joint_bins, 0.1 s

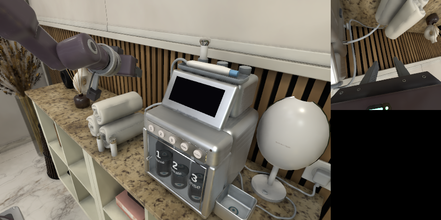R joints -6 5 6 137 -35 -30 22, 558 135 321, 77 47 -43, -52 85 0, 48. Camera 202 -343 504, 65 59 -47, 68 -73 2

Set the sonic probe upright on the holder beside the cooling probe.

131 136 129 131 113 122 128 110
